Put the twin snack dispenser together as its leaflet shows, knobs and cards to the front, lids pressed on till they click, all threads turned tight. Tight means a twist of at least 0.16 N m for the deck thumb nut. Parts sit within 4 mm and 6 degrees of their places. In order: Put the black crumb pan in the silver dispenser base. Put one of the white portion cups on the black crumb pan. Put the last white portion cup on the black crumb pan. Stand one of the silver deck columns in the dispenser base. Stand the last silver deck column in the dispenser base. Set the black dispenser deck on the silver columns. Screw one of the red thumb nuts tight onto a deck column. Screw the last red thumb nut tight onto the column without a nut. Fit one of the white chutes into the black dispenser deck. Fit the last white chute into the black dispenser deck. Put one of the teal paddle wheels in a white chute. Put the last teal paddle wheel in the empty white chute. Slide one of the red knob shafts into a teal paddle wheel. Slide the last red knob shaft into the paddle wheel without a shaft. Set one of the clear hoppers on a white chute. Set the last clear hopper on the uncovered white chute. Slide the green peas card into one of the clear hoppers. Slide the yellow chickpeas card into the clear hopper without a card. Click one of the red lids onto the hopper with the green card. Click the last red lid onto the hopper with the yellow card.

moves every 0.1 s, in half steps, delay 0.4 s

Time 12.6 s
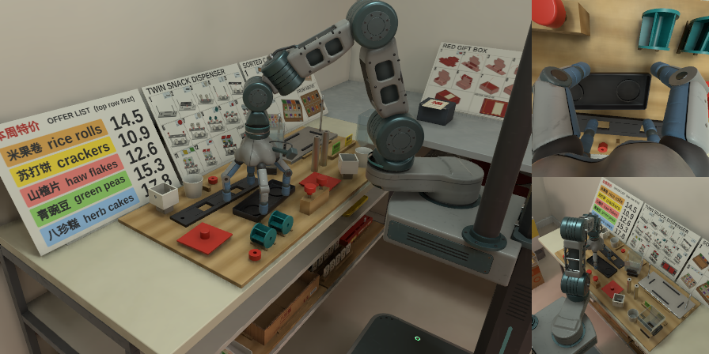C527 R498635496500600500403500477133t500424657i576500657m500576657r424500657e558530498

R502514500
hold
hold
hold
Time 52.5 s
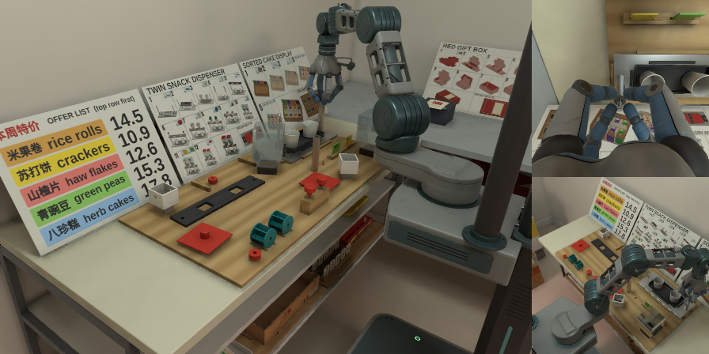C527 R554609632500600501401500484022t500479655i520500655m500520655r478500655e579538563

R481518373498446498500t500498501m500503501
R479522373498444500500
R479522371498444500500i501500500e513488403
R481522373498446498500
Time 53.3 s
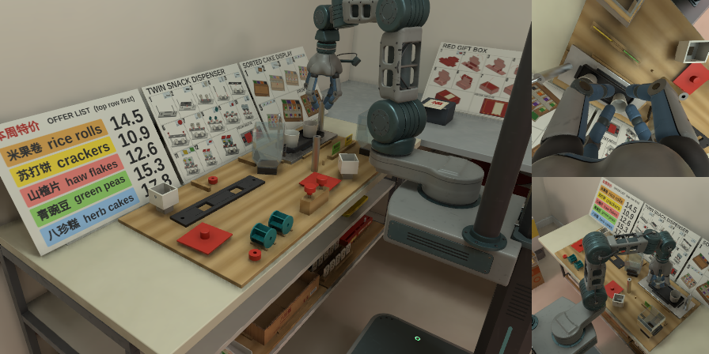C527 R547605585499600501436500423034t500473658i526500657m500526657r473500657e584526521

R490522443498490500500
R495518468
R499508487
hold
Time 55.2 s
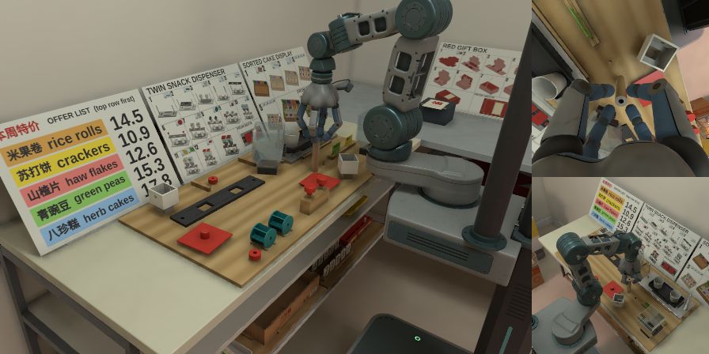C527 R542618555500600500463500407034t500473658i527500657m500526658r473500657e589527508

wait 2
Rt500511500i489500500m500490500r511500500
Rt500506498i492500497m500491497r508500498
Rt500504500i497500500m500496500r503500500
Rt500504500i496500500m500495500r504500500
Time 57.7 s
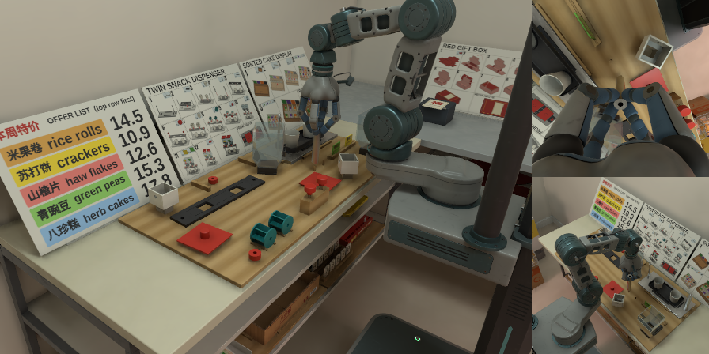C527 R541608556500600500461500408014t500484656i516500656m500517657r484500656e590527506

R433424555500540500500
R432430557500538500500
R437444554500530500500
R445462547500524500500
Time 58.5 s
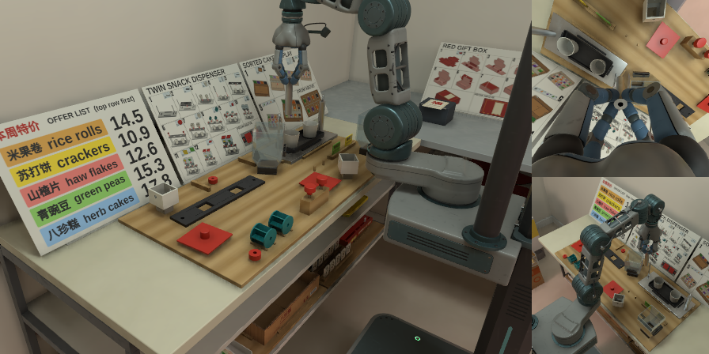C527 R518578576501600500423500436014t500484656i516500656m500517657r484500656e569529528

hold
hold
hold
hold
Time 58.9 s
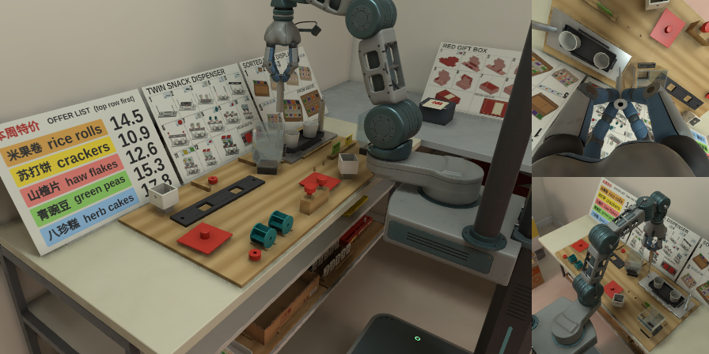C527 R514579579500600499422499437014t500484656i516500656m500517657r484500656e565531531

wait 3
R500500500
R500504498
R498508498
R500508498
R500508498
R500508500
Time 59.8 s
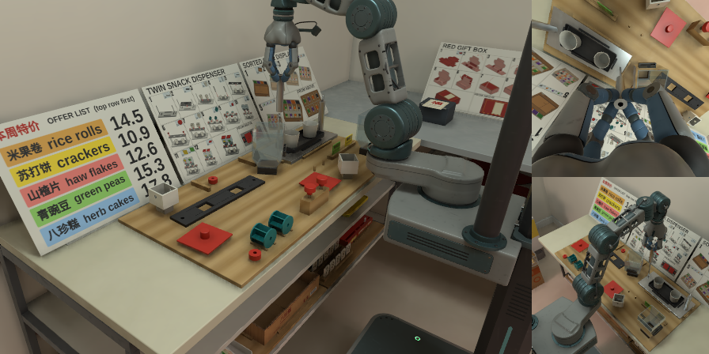C527 R514580579499600500422499437014t500484656i516500656m500517657r484500656e566531531

R500510500
R500510500
R500506500
Rt500521488i469501478m500466476r531501478
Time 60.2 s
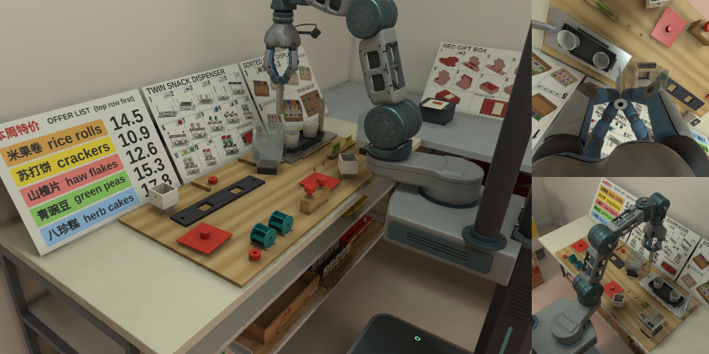C527 R514581578499600500422499437014t500484656i516500656m500517657r484500656e566531530

hold
hold
R502514500
R502532500500502498500
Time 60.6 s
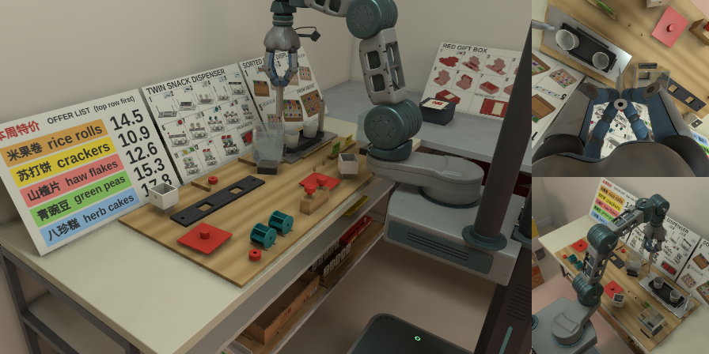C527 R514583578499600500422499437014t500484656i516500656m500517657r484500656e566530530

R500548500
R500562498500500500500t500522486m500467477e498502489
R498588502
R496594501
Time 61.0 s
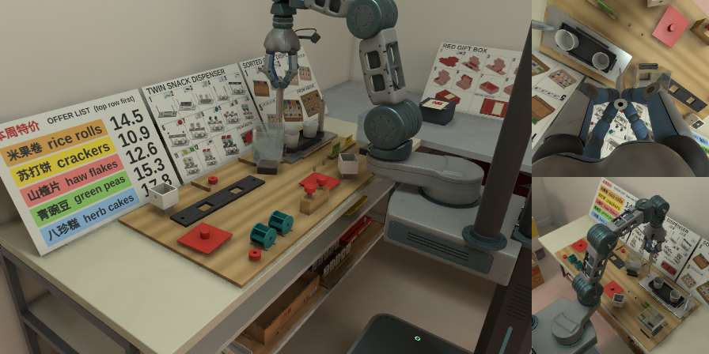C527 R514586579500600500422500438013t500484656i516500656m500517656r484500656e566530529

R502570498
R502564498
R500558500
R500546502
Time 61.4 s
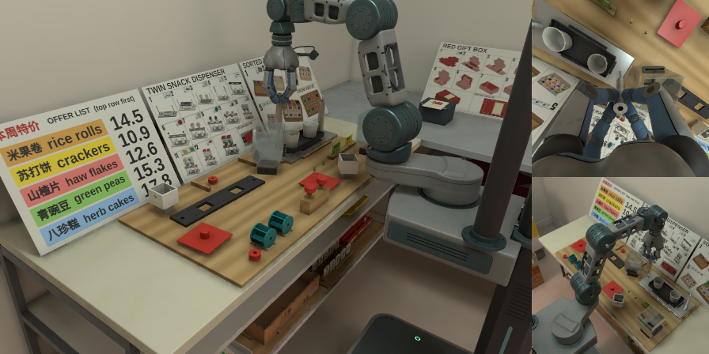C527 R514601579500600500422500438013t500484656i516500656m500517656r484500656e565531528

R502532500
R500520498
R500510500
hold
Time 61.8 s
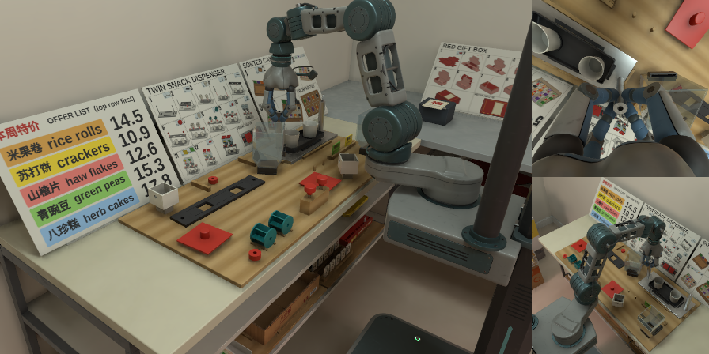C527 R514613579500600500422500438013t500484656i516500656m500517656r484500656e564532529

hold
hold
Rt500511494i483500491m500482490r517500491
Rt500501500i501500500m500501500r501500500
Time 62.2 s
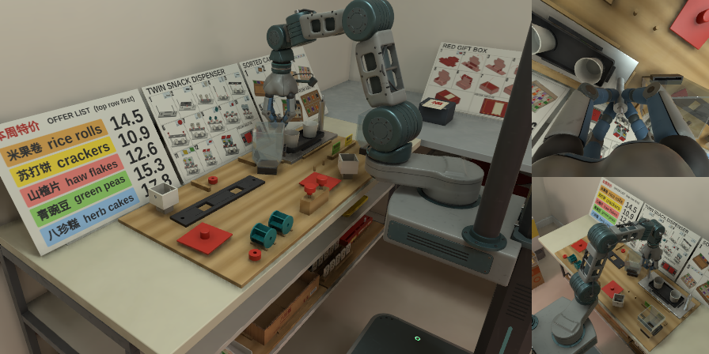C527 R514616578500600500422500438013t500484656i516500656m500517656r484500656e563532529

Rt500498500i502500500m500502500r498500500
Rt500496500i504500500m500504500r496500500
Rt500494500i505500500m500505500r494500500
Rt500493500i506500500m500506500r493500500
Rt500495501i504500501r496500501
Rr498500501
Ri501500501
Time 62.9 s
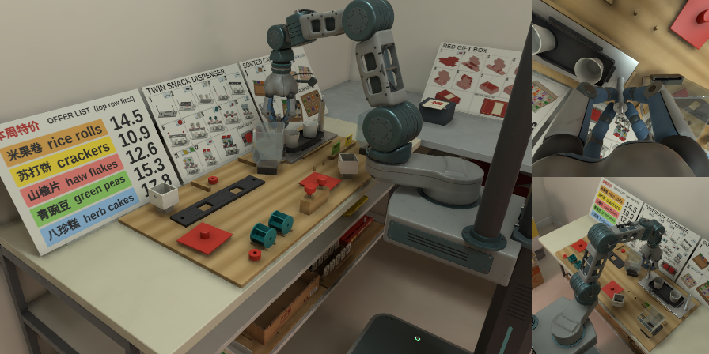C527 R514616578500600500422500438021t500480657i520500656m500520657r480500656e563532529

hold
hold
R500478500t500488500i513500500m500512500r488500500
R500454498t500476500i524500500m500524501r476500500
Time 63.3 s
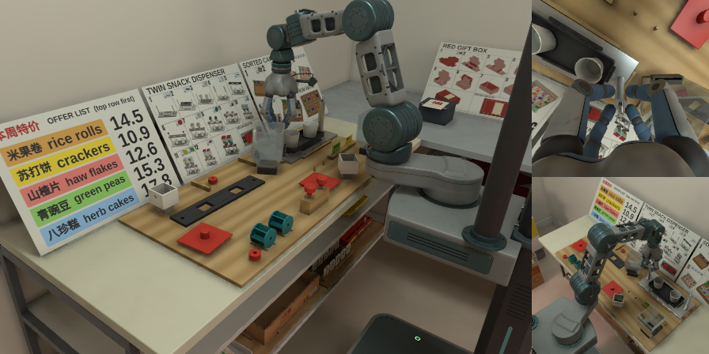C527 R514616578500600500422500438032t500474658i525500657m500525657r475500657e563532529

R497432493t500466500i534500500m500534501r465500500
R491426484498504500500i527500500r473500500
R472438451498510500500m500516499
R453460416500516500500
R439486395500520498500
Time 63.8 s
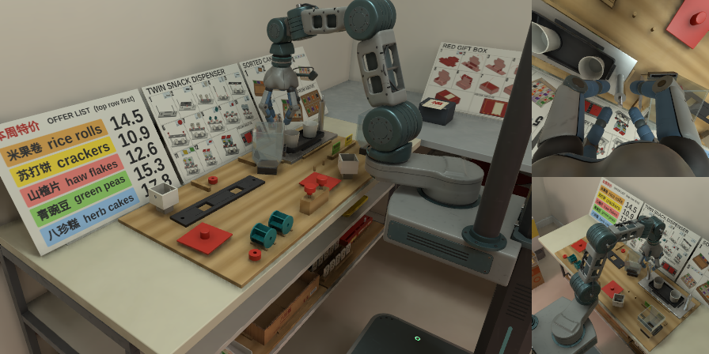C527 R514607578500600500422500438074t500452658i545500658m500545658r455500658e565531528

R436504390500522500500m500501500
R436520390498524500500e471504447
R438526388500524500500
R438534390500524500500
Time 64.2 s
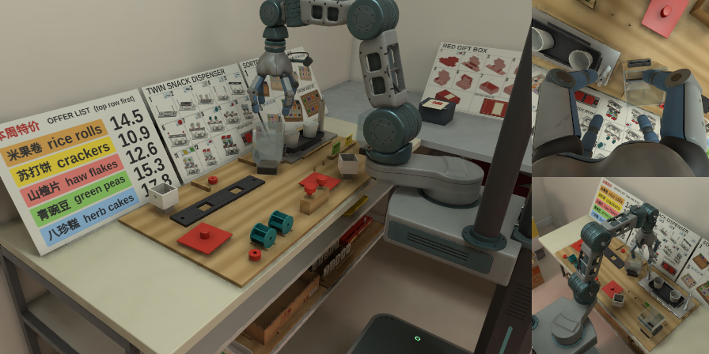C527 R505598562500600500415500447104t500438658i561500658m500561657r439500658e563530520

R439540395500524500500
R440548399500524502500
R442556399500524502500
R449570407498522500500
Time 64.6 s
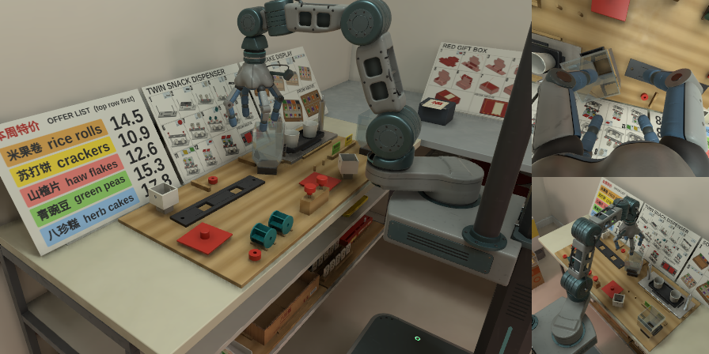C527 R492604539500600500407500463104t500438658i561500658m500562657r439500658e557531509

R454582418498520500500
R466588439500516502500
R478584460500512502500
R490568481500506502500
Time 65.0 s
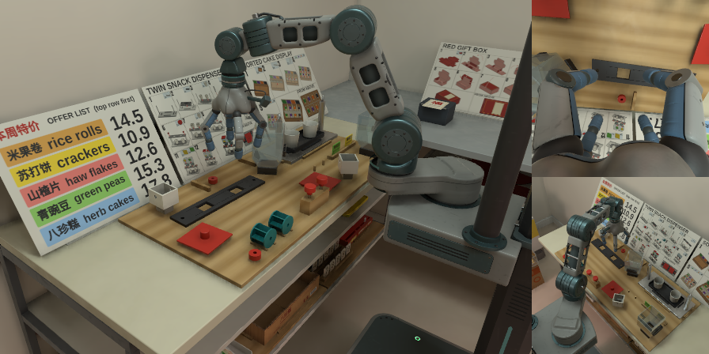C527 R480616518501600500402501480104t500438658i561500658m500562657r439500658e547536501

R495550495500502502500
R498526500
R500508502
hold
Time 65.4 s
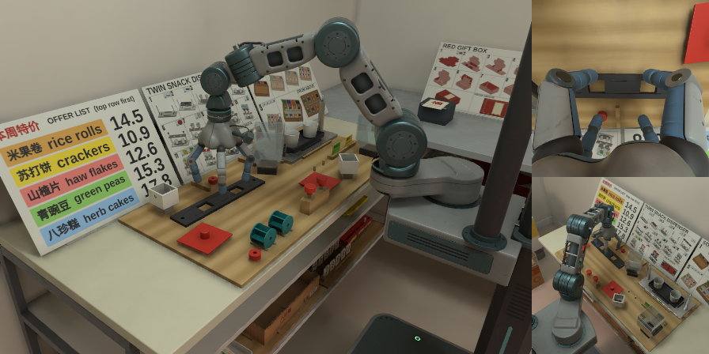C527 R474633508501600500401501489104t500438658i561500658m500562657r439500658e540541497

hold
hold
hold
hold
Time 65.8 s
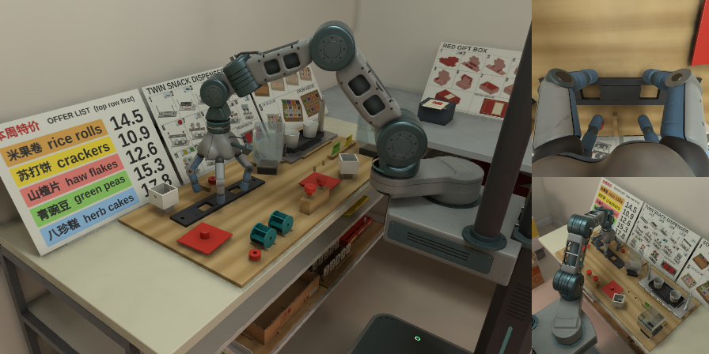C527 R474636508500600500401500490104t500438658i561500658m500562657r439500658e539542497

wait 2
R502514500
R502528500
R500532500
R500526500
R500514500
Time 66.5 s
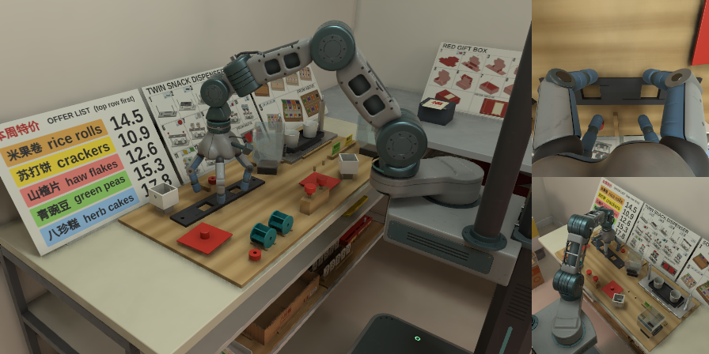C527 R474637508500600500401500490104t500438658i561500658m500562657r439500658e539542497

hold
R500500500
hold
Rt500506500i494500500m500494500r506500500
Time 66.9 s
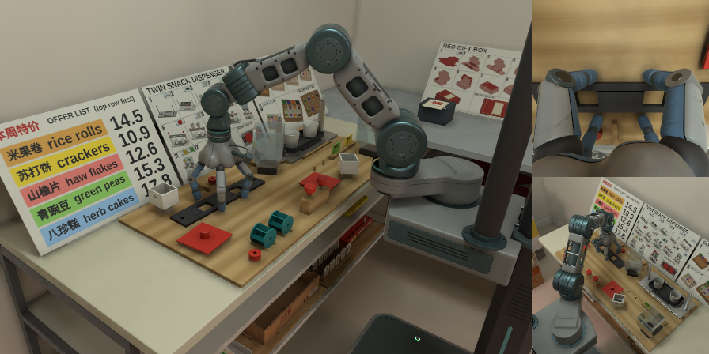C527 R474643508500600500401500490104t500438658i561500658m500562657r439500658e537544497

Rt500512500i488500500m500488500r512500500
R500502502t500512500m500488500
Rt500512500i488500500m500488500r512500500
Rt500501500i499500500m500499500r501500500
Rt500509498i486500497m500486497r514500497
Rt500518495i473500493m500473493r527500493
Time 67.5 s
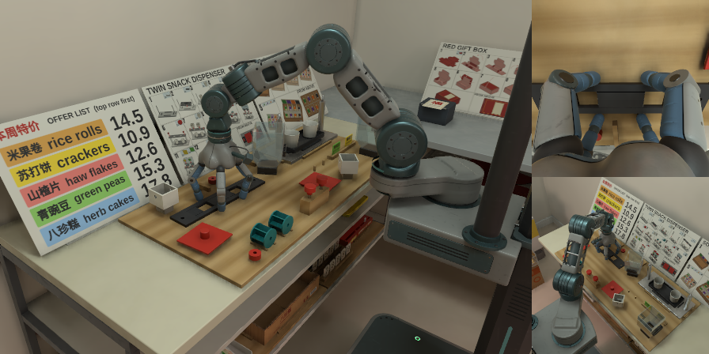C527 R474643508500600500401500490088t500447658i554500658m500553658r446500658e537544497

Rt500525493i464500489m500464489r536500489
R500502500t500523494
Rt500519495i471500491m500472491r527500491
Rt500520495i470500491m500471491r529500491
Ri469500490m500470490r530500490
Rt500521494i468500489m500469489
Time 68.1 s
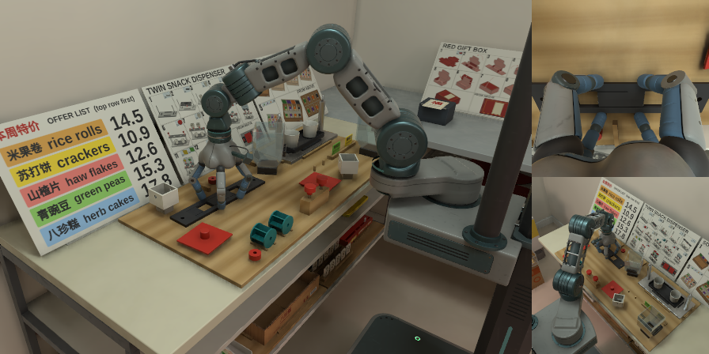C527 R474642508500600500401500490072t500454656i546500656m500545656r455500656e537543497

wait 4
R500486500
R500458500
R500424500e524482491
R502402500e527480489
R500392500
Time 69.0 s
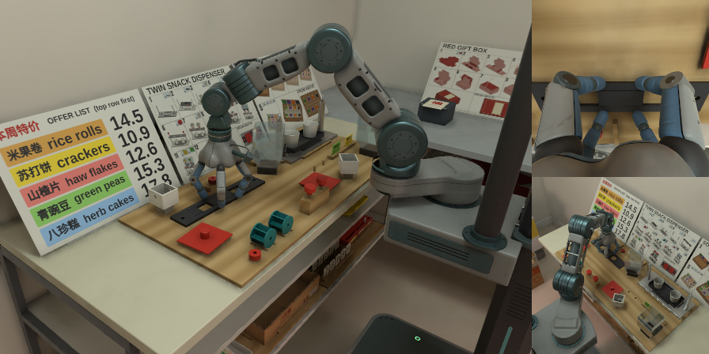C527 R474641508500600500401500490072t500454656i546500657m500545656r455500656e537543497

R500386502
R501378504
R505370505
R507366514500498500500
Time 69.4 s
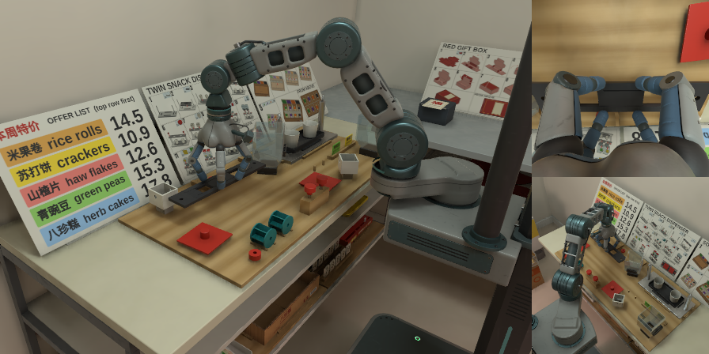C527 R474622508500600500401500490072t500454656i546500657m500545656r455500656e543539496

R515372526
R533408554
R552452583
R563488604
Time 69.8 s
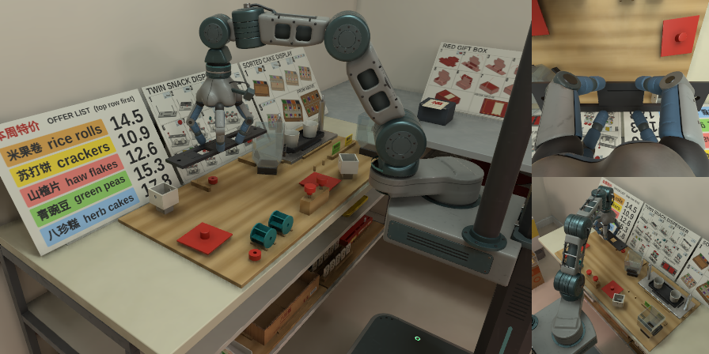C527 R475595509500600500401500489072t500454656i546500657m500545656r455500656e546536498

R568510611500498500500
R569520613
R571522614e550484554
R571522614
